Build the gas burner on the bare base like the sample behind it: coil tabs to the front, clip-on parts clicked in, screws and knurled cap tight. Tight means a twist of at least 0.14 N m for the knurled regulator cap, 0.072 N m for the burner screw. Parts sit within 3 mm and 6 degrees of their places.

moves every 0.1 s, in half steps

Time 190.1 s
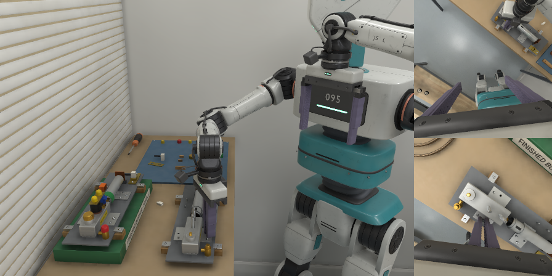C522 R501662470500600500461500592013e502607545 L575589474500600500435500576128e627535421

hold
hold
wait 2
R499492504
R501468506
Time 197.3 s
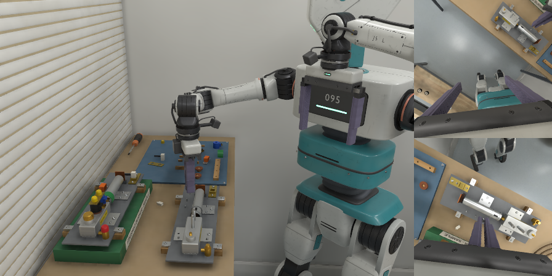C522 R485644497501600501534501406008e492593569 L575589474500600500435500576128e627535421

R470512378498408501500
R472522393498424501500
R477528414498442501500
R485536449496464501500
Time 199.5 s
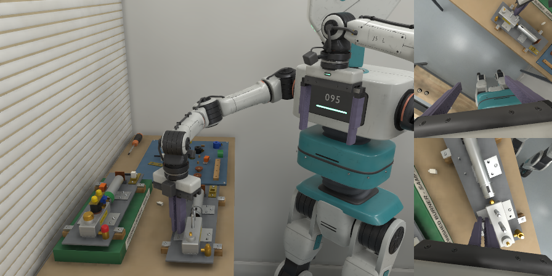C522 R479660472500600500584500446008e499596544 L575589474500600500435500576128e627535421

R500514500
R500508500
hold
hold
R500502500500538500500
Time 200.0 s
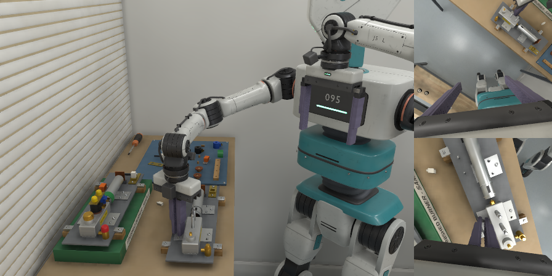C522 R479662472500600500584500446008e499596544 L575589474500600500435500576128e627535421

R500502500500576500500
R500502500500598500500e500502498
R500502498500610500500
R499502498500616502500
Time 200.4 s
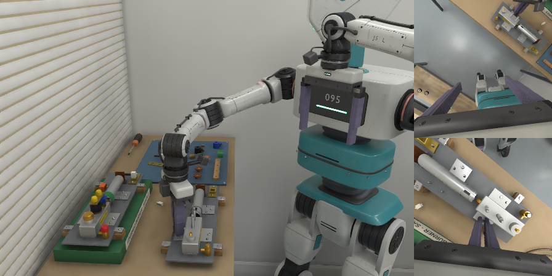C522 R479662472500600500531500405008e500597544 L575589474500600500435500576128e627535421

R498502500500616502500
R498502500500616500500
R498502500500616500500
R498502500500616502500
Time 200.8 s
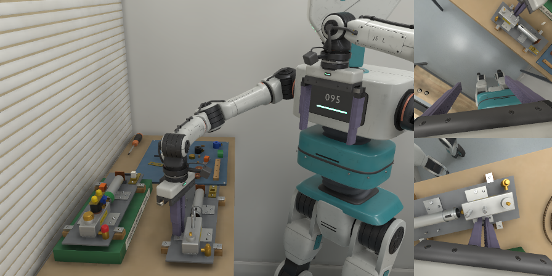C522 R479662472500600500448501415007e501600543 L575589474500600500435500576128e627535421

R499502498500616502500e502506499
R498502500500616500500
R500502500498616500500
R500502500500616500500
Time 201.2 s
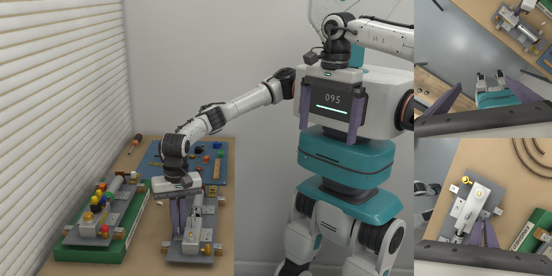C522 R479662472500600500401500485008e501602543 L575589474500600500435500576128e627535421

R500502500500616500500
R500502500500616500500
R500502500500616500500
R500502500500616500500e505510495
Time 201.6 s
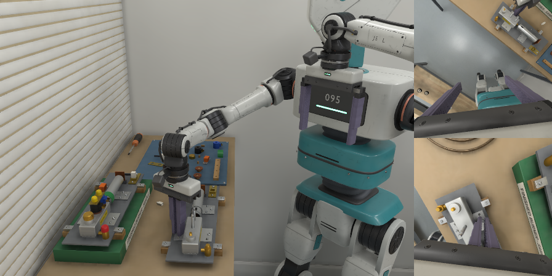C522 R479662472500600500424500566008e503605542 L575589474500600500435500576128e627535421

R500502500500616500500
R499502498500616500500
R499502498500616500500
R499502498500616502500
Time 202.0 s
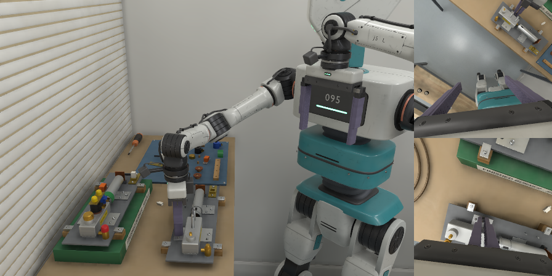C522 R479662472500600501501499600008e505608540 L575589474500600500435500576128e627536421

R498502500500616502500
R498502500498616500500e507512498
R498502500498614500500
R498502500500606502500
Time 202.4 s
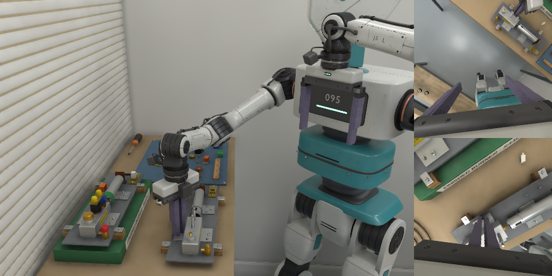C522 R479662472501600500577500564007e507611539 L575589474500600500435500576128e627535421

R498502500500590502500
R498502500500554500500
hold
hold
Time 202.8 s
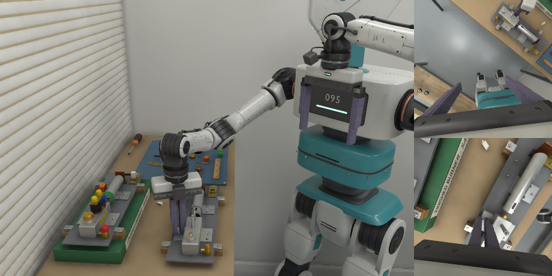C522 R479662472500600500596500526008e509613538 L575589474500600500435500576128e627535421

hold
R498502500500500500510
R498502500500500502507
hold
R500502500500498500500
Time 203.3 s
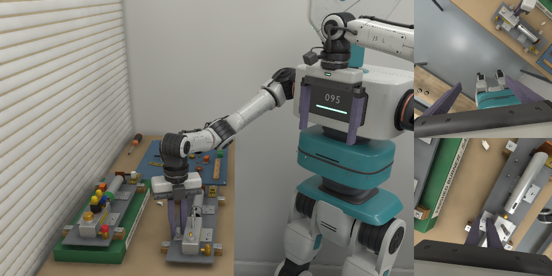C522 R478662472499600500597501526017e509613538 L575589474500600500435500576128e627535421

R504496501
R502486499
R500482498
hold
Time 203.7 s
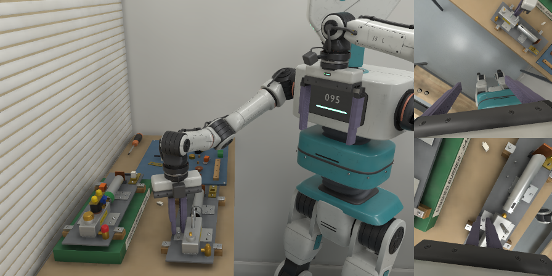C522 R479660472500600500596500526014e508612538 L575589474500600500435500576128e627535421

hold
hold
R500500500500464500485
R500500500500426500500
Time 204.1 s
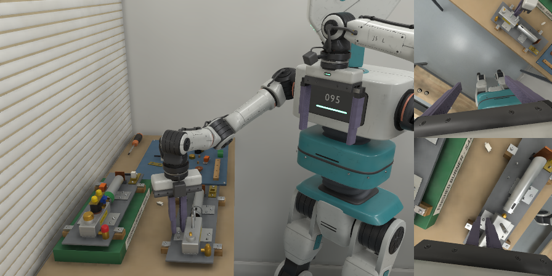C522 R479660471500600500593500536014e508612538 L575589474500600500435500576128e627535421

R501500502500404500500
R501500502500394500500e485484513
R500500500500390500500
R498500500500388500500
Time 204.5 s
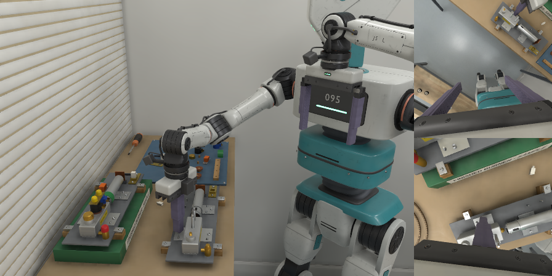C522 R479660472500600500542500591000e505609540 L575589474500600500435500576128e627535421

R500500500500388500500
R500500500500390500500
R500500500502390500500
R500500500502388500500
